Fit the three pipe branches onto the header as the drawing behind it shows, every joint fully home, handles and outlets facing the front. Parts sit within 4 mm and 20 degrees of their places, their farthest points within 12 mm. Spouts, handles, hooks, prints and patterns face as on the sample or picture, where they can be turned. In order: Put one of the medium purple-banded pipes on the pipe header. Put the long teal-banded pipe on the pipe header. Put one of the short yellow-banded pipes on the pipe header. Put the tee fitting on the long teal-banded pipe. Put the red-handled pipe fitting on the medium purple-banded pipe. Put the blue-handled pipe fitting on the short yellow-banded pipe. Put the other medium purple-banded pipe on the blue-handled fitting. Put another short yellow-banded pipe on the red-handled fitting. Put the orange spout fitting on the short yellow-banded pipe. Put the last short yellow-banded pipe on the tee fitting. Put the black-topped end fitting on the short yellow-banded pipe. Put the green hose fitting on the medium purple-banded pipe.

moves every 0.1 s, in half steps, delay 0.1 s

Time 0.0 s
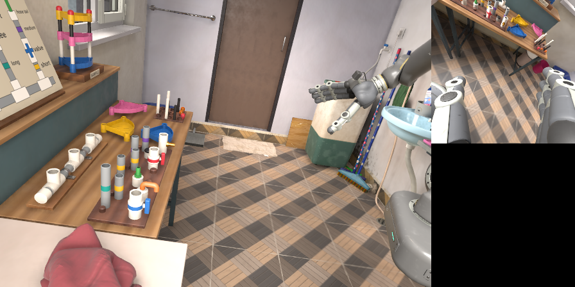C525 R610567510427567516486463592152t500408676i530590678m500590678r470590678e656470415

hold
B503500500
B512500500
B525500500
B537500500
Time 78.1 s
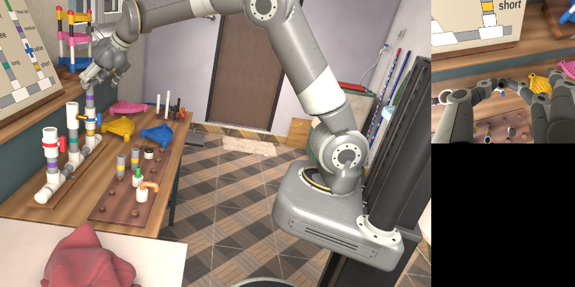C525 R410570496446582520529496596017t500477675i530595677m500518678r470595677e530490434

R500516500
R500514500
R502514499
R502514499
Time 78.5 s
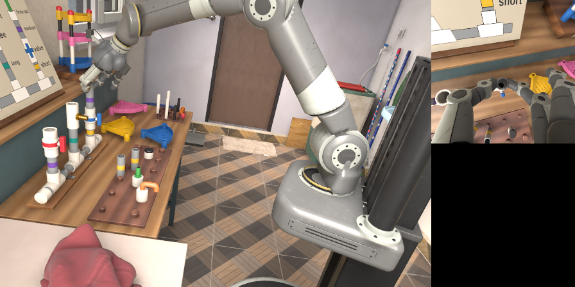C525 R410572496446582520529496596017t500477675i530595677m500518678r470595677e530490434

R500514500
R500516500
R502520499
R502522499
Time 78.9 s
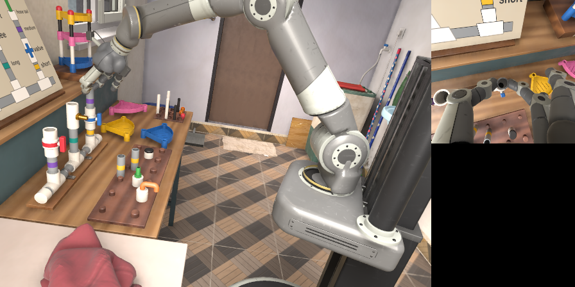C525 R410573496445581520529496596017t500477675i530595677m500518677r470595677e530490435

R500526500
R499530498
R499534498
R500538500
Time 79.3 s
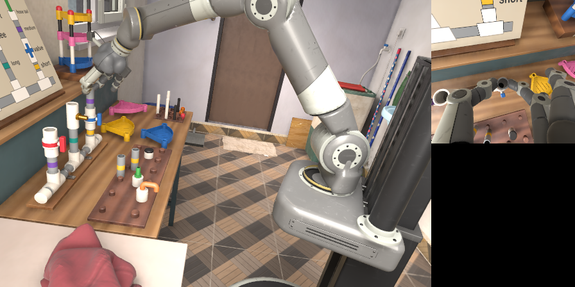C525 R410574496445581520529496596017t500478675i530595677m500518677r470595677e530490435

R500540500
hold
hold
hold
R497518499t500514495m500478491
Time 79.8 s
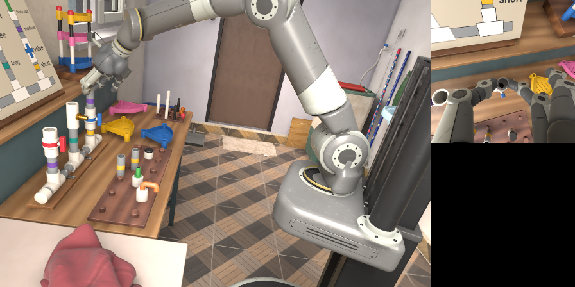C525 R410574496444580520529496596017t500478675i530595677m500518677r470595677e530490435

R497500499t500501500m500499500
R498498501t500498500m500501500
R500498500t500497500m500501500
Rt500497500m500502500
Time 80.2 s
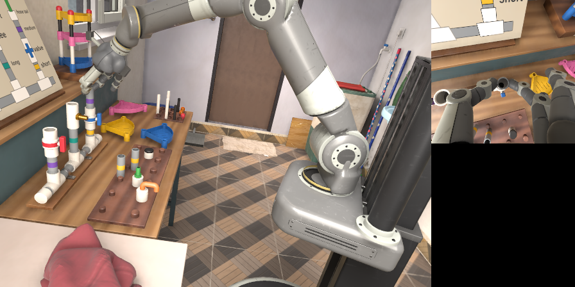C525 R410574496446582520529496596021t500476675i530595677m500520678r470595677e530490434

R500498500t500492500i500509496m500509500r500509496
R506486499t500488500i500517491m500514499r500517491
R516476497t500492501i500521487m500511500r500521487
R537480490500498500500i500518487m500505500r500518487
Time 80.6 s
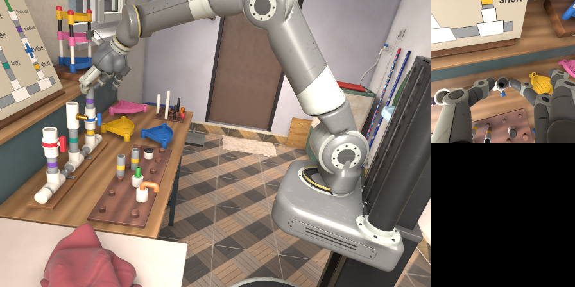C525 R410572496446582520529496596036t500469675i530603673m500528678r470603673e530490434

R555496480500496500500i500512491r500512491
R566522470500494500500i500508493r500508493
R569548464499494498500i500505496r500505496
R567562463499492498500
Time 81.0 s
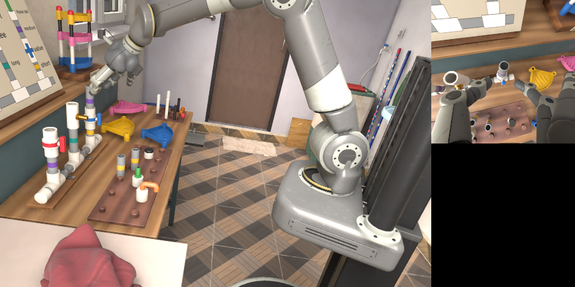C525 R421572492445581518526496596045t500465676i530623659m500533678r470623659e540483433

R567564463499490498500i500504496r500504496
R568564465499490498500i500502498r500502498
R568564465500490500500
R567564463500492500500i500503497r500503497
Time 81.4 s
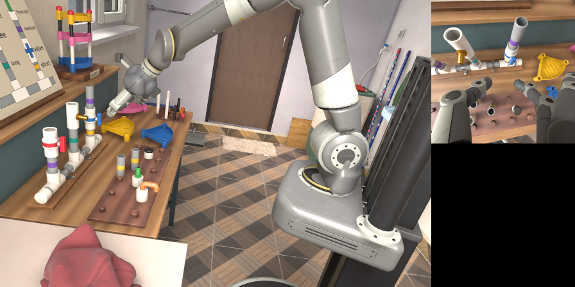C525 R437586483444582515519496598045t500465676i530623659m500533678r470623659e550478434

R564562467499492498500
R555558471497492499500
R544554476497494499500
R527542488
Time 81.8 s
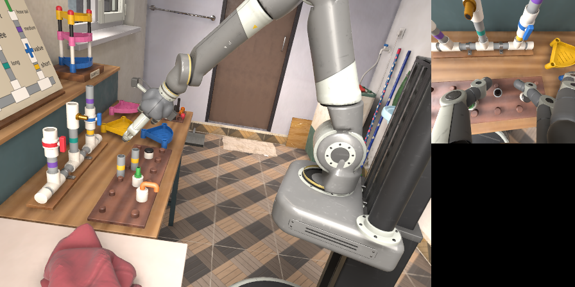C525 R450600475443582511513496599045t500465676i530622659m500533678r470622659e556476440

R512528492
R503516497
R502506499
hold
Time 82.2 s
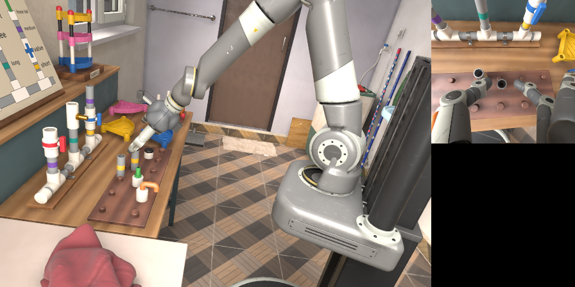C525 R454607474444582510512496599045t500465676i530622659m500533678r470622659e557477447

hold
R500510500t500505500i500503498m500496500r500503498
R500520500t500506500
R501524502m500495500
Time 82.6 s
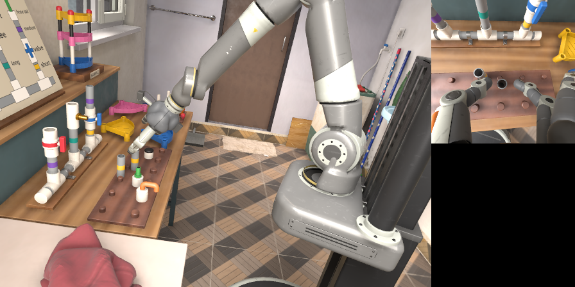C525 R454607473444582510512496599044t500466676i530623659m500532678r470623659e557477448

R500522500t500506499m500496500
R499516498t500506500m500496500e504514547
R500512500m500496500e505512540
R501508502t500505500m500496500e504506523
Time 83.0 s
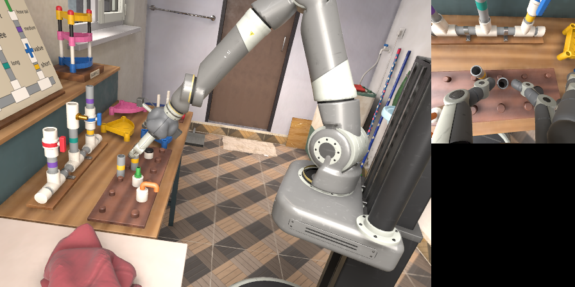C525 R454612473444582510512496599031t500472676i530624657m500527678r470624657e556480457

Rt500505500m500496500e500504511
Rt500505500m500496500e500502504
Rt500505500m500496500e501500502
Rt500505498i500499501m500492497r500499501e500500500
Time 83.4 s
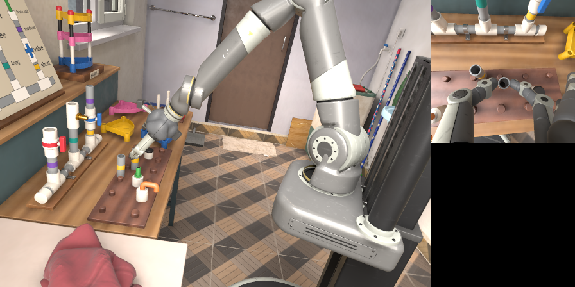C525 R454613473444582510512496599022t500478676i530625657m500523678r470625657e557481460

Rt500515494i500494505m500476490r500494505e500500500
Rt500524488i500493506m500462480r500493506e500500500
Rt500526487i500492506m500460479r500492506e500498496
R500488500t500526487i500492506m500460479r500492506
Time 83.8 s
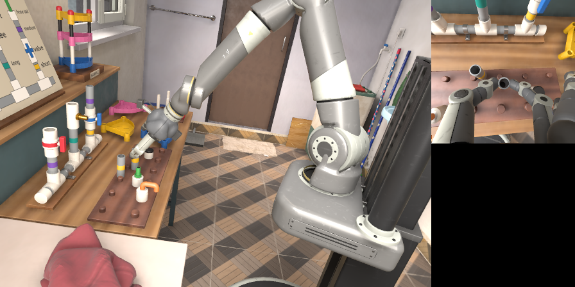C525 R454613473444582510512496599018t500480675i530620661m500521677r470620661e557481461

R500474500i500492506m500459479r500492506
R499468498t500525488i500492505r500492505
R498470496i500492505r500492505
R498470496i500492505r500492505e506488455
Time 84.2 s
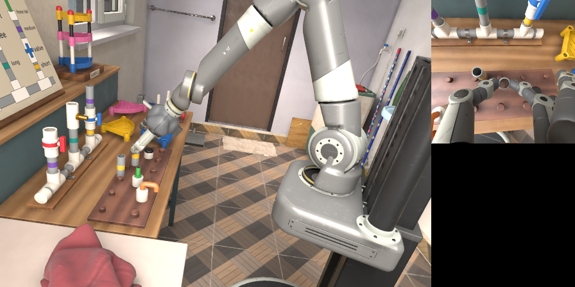C525 R454609473443582510512496599017t500481675i530611668m500521677r470611668e556478450

R498470496i500492505r500492505e510490469
R499470498i500492504r500492504e510492469
R489460485i500493504r500493504e511490462
R480448476i500494503r500494503e514490458
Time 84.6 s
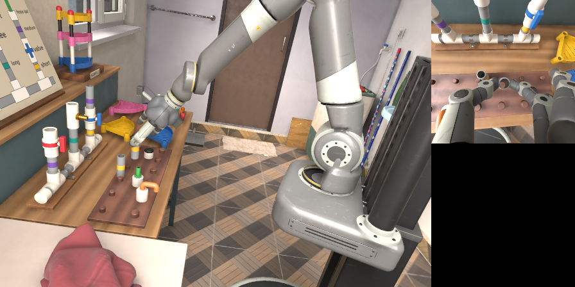C525 R454602473444582510512496599017t500481675i530601674m500521677r470601674e558475441

R474444468e517492464
R463444453e513494470
R452444443
R447446436
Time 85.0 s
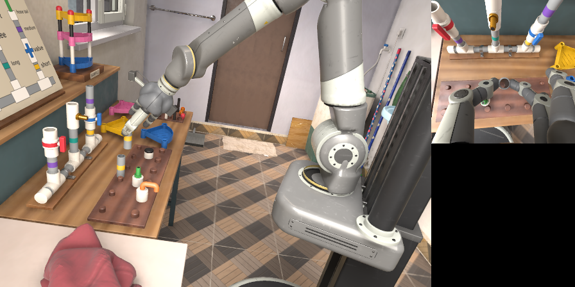C525 R448590465444582509512496599017t500481675i530595676m500521677r470595676e561473433

R447448432
R448448433
R448448433
R446450434
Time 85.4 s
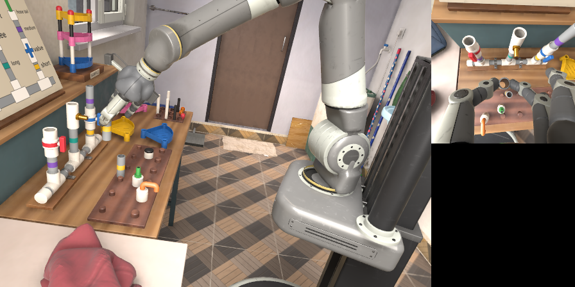C525 R438579452444582510512496599017t500481675i530595676m500521677r470595676e560474425

R449452435
R455456444
R463462453501498502500
R474474468
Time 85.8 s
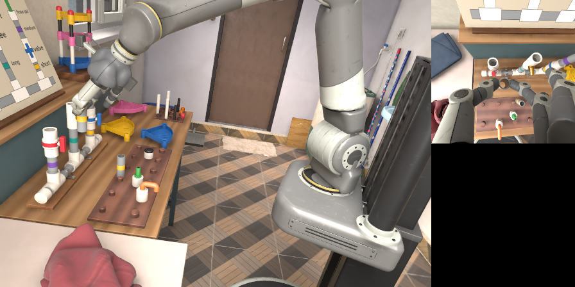C525 R426568438444582510512496599017t500481675i530595676m500521677r470595676e556475420

R485484481
R491492491
hold
hold
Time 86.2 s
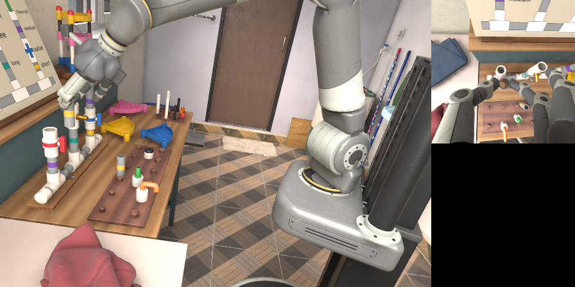C525 R421563431443582510511496599017t500481675i530595676m500521677r470595676e554476418

hold
R487500499
R470502501
R452506502
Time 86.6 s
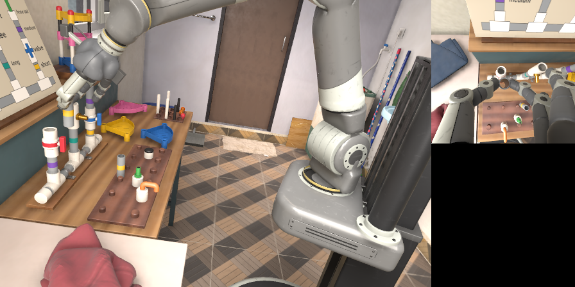C525 R420563431443582510511496599017t500481675i530595676m500521677r470595676e553477418

R444510503
R457514502
R476518500
R492512501
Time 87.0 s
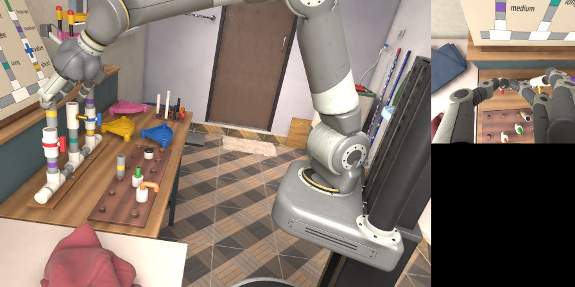C525 R410564431444582510511496599017t500481675i530595676m500521677r470595676e543482416

R498506501
R502506499
R502508499
R500510500
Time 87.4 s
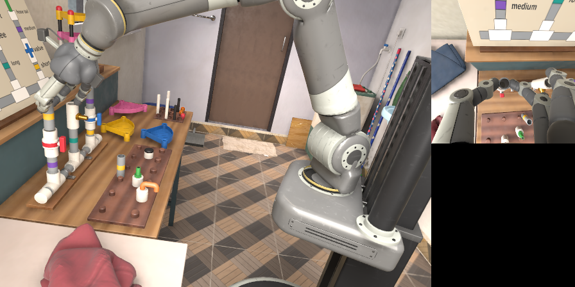C525 R408567432443582510511496599017t500481675i530595676m500521677r470595676e541483416

R500512500
R502514499
R500514500
R500510500
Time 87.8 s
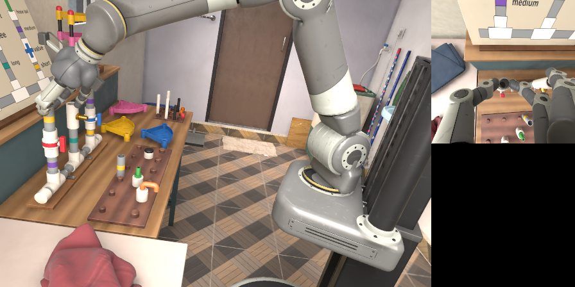C525 R408569432443582510511496599017t500481675i530595676m500521677r470595676e541483416

hold
hold
R500508500
R499514498
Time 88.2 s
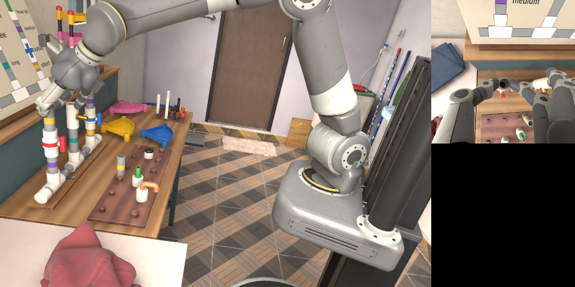C525 R408570432443582510511496599017t500481675i530595676m500521677r470595676e541483416

R499516498
R500516500
R500514500
R500514500
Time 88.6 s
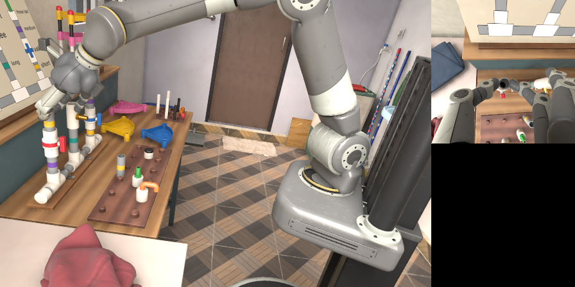C525 R408572432443582510511496599017t500481675i530595676m500521677r470595676e540483416

R500516500
R500516500
R502518499
R501522497
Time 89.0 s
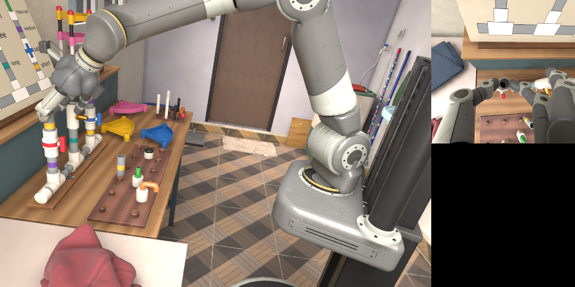C525 R408574432443581510511496599017t500481675i530595676m500521677r470595676e540484416

R499524498
R500528500
R500532500
R500536500
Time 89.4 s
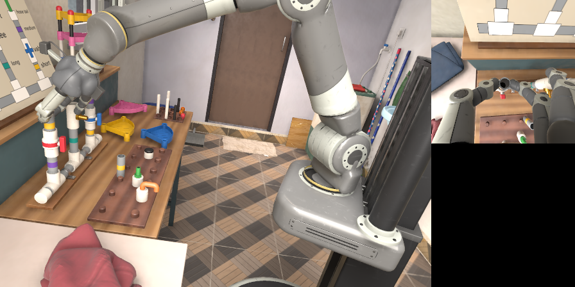C525 R408574431442581510511496599017t500481674i530595676m500522677r470595676e540484416

R500538500
hold
hold
R500516500t500513495m500478492
R500500500t500499500m500499500
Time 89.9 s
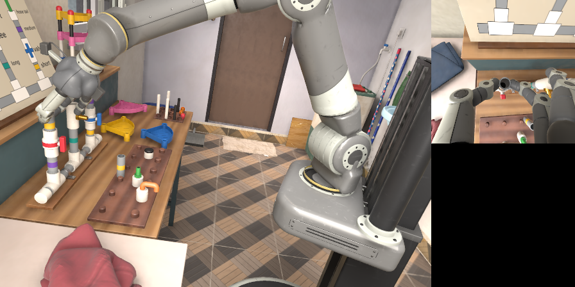C525 R408574431441580510511496599017t500482674i530595676m500522677r470595676e540484416

R498498501t500499500m500501500
Rt500498500m500502500
R500500500t500497500m500502500
R500496500t500490500i500508496m500507500r500508496
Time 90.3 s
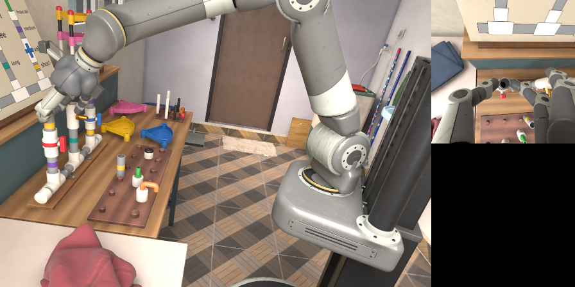C525 R408574431443582510511496599022t500479674i530595676m500524678r470595676e540484416

R506486499t500479501i500517491m500516500r500517491
R518476501i500522486m500514500r500522486
R538478501i500519487r500519487
R558490502i500512490r500512490
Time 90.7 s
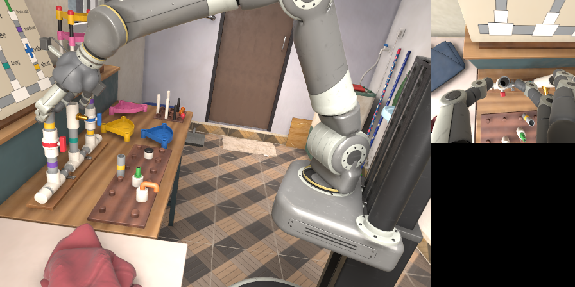C525 R410571431443582510511496599051t500463675i530610668m500537678r470610668e542482416

R574516504i500507494r500507494
R582542502i500503497r500503497
R582556502i500503497r500503497
R581558505
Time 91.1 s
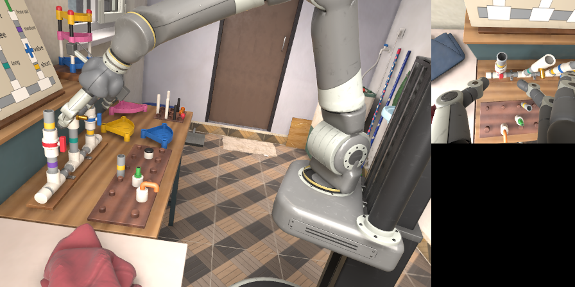C525 R425574432443581510511496599059t500458675i530620661m500540678r470620661e554476418

R581558505
R580558503i500503497r500503497
R580558503i500503497r500503497
R581558505i500503497r500503497
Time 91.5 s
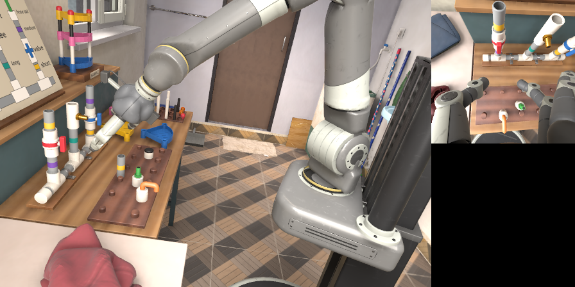C525 R441585433443581510511496599059t500458675i530618663m500540678r470618663e563473419

R580558503i500504497r500504497
R576556503
R567554503
R554548502i500505496r500505496
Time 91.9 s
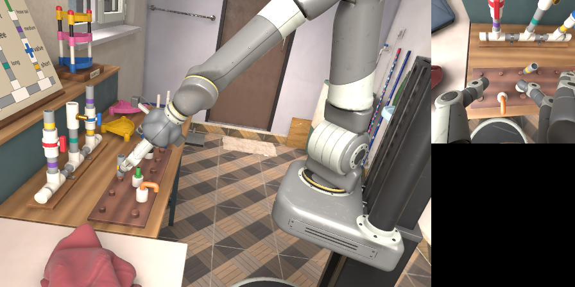C525 R461600433443582510511496599059t500458675i530618663m500540678r470618663e568472419

R532540503i500505496r500505496
R514530502i500504496r500504496
R504516500
Ri500503497r500503497
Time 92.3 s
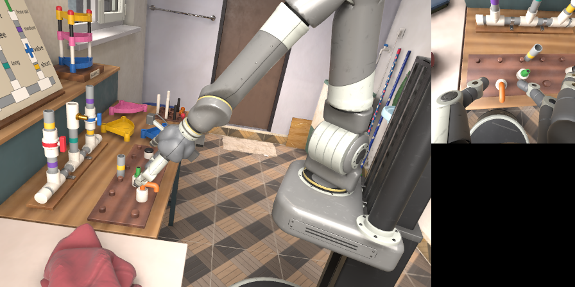C525 R469608434443582510511496599059t500458675i530623659m500540678r470623659e566473416

Ri500503497r500503497
hold
R500502500t500504500m500496500
R500514500m500495500
R498530501t500504500
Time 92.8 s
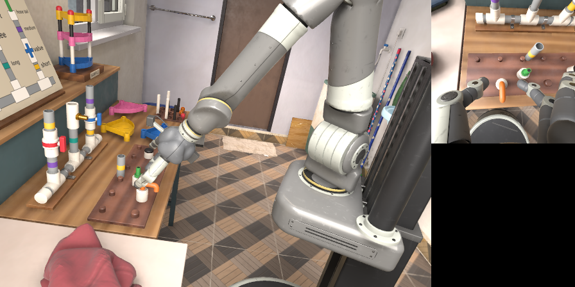C525 R469610434443582510511496599058t500458675i530621660m500540678r470621660e565473416

R498544501t500504500m500495500
R499550503t500504500m500495500e446524474
R501546502t500504500m500495500e449524475
R502538499t500504500m500495500
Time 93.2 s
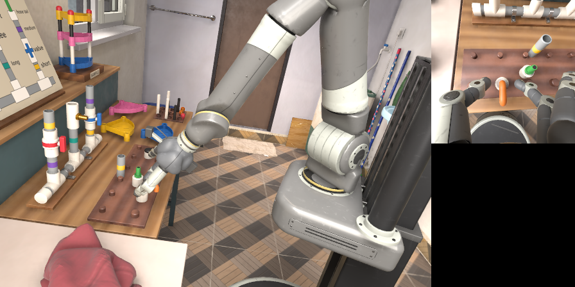C525 R469618434443582510511496599047t500463676i530621661m500534678r470621661e556477412

R500526500t500504500m500495500
R500514500t500504500m500495500
Rt500504500m500496500
Rt500504500m500496500
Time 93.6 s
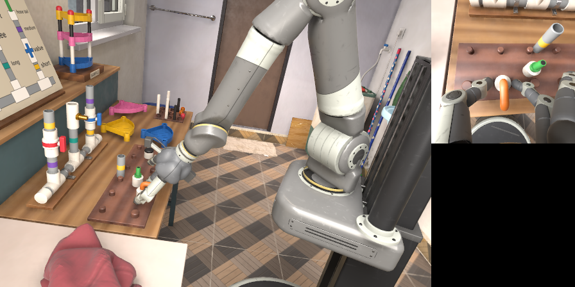C525 R469625434443582510511496599037t500467676i530621661m500528678r470621661e549480409

R500500500t500504500m500496500
Rt500504500m500496500
Rt500503499m500494498
R500498500t500514495i500501499m500478491r500501499
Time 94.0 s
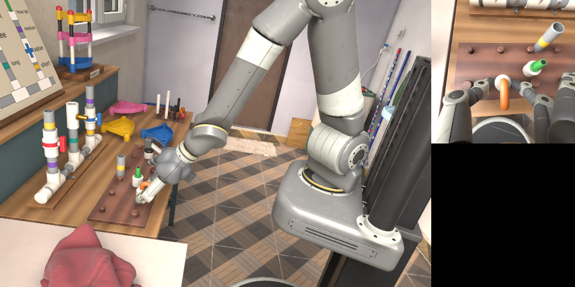C525 R469625434443582510511496599030t500471676i530621661m500525678r470621661e549480409

R500486500t500523491i500497502m500464483r500497502
R498468501t500527489i500494505m500460480r500494505
R494448501i500493505r500493505
R482430499t500527489i500495503r500495503
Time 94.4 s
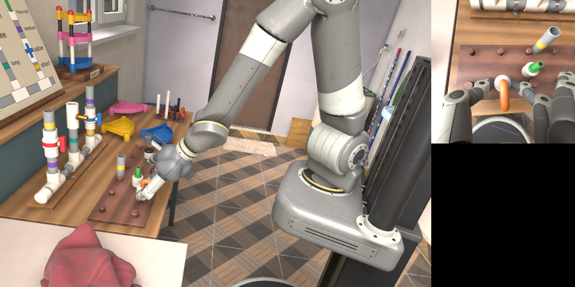C525 R469621434443582510511496599026t500473675i530615666m500522677r470615666e552478411

R463422497i500496503r500496503
R446420498i500493504r500493504
R435422497
R432424496i500497502r500497502
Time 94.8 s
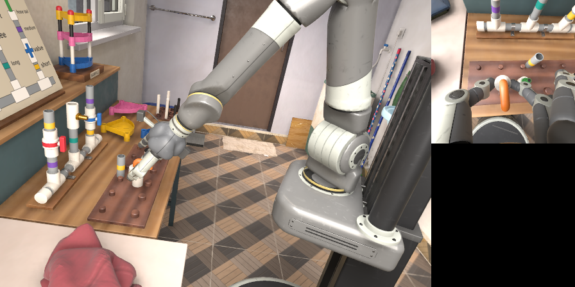C525 R463607434443582510511496599026t500473675i530610669m500522677r470610669e564473418

R430424496i500496502r500496502
R429426497
R429428497
R430428495i500497501r500497501
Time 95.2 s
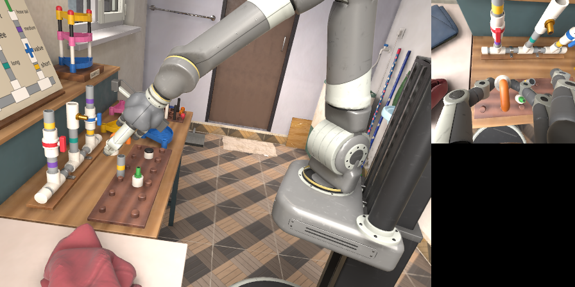C525 R446588433444582510511496599026t500473675i530602674m500522677r470602674e564472421

R430426496i500497501r500497501
R430428496i500496502r500496502
R437436498i500496502r500496502
R448446497
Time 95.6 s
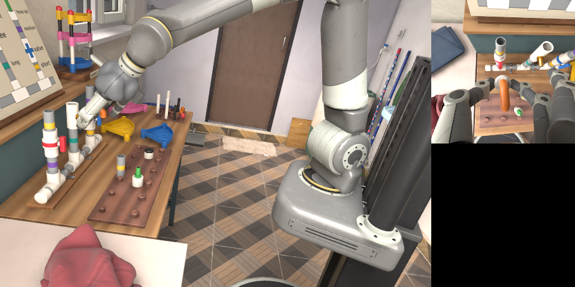C525 R432573432444582510511496599026t500473675i530598675m500522677r470598675e559474421

R462460498
R476476500
R488488499
hold
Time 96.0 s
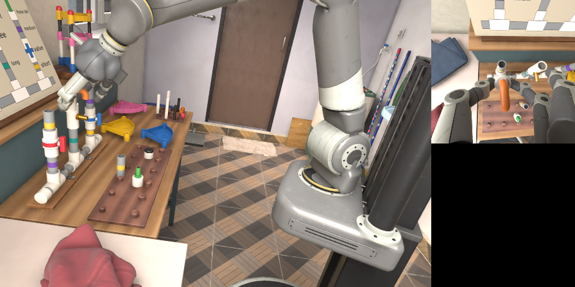C525 R422563431444582510511496599026t500473675i530595676m500522677r470595676e554476420

hold
hold
R486500502500502500500
R469502503
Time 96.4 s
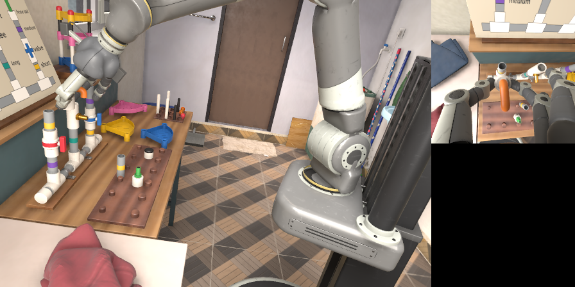C525 R420562431443582510511496599026t500473675i530595676m500522677r470595676e554476420

R451506504500504500500
R446508507498506501500
R459514506
R477518504500502500500
